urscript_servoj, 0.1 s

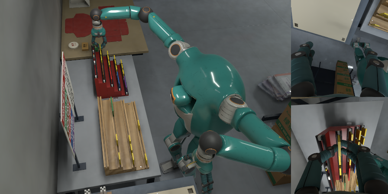R joints 48 101 -44 67 -76 88 -4, 369 -669 1000, -1 0 -100, -97 24 1, 1, tips 0 -9 145, 12 8 146, -12 8 146. L joints 117 108 -81 113 -64 105 -57, 332 407 1155, 0 0 -100, 0 -100 0, 126, tips 0 75 145, 12 -74 147, -12 -74 147. Torso joints 474. Base. Camera 717 689 2083, -30 -58 -76, -90 42 4
servoj([0.8347, 1.7698, -0.7601, 1.1634, -1.3249, 1.5419, -0.0679]) # right
rq_move(254) # right
set_thumb([0.000, -0.009, 0.145]) # right
set_index([0.012, 0.008, 0.146]) # right
set_middle([-0.012, 0.008, 0.146]) # right
servoj([2.0426, 1.8819, -1.4188, 1.9692, -1.1213, 1.8301, -1.0014]) # left
rq_move(0) # left
set_thumb([0.000, 0.075, 0.145]) # left
set_index([0.012, -0.074, 0.147]) # left
set_middle([-0.012, -0.074, 0.147]) # left
set_torso([0.474])
set_base([0.000, 0.000, 0.0000])

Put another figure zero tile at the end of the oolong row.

servoj([0.8251, 1.7681, -0.7637, 1.1667, -1.3211, 1.5281, -0.0670]) # right
set_thumb([0.000, 0.006, 0.137]) # right
set_index([0.012, -0.003, 0.140]) # right
set_middle([-0.012, -0.005, 0.140]) # right
set_base([0.000, 0.000, 0.0001])
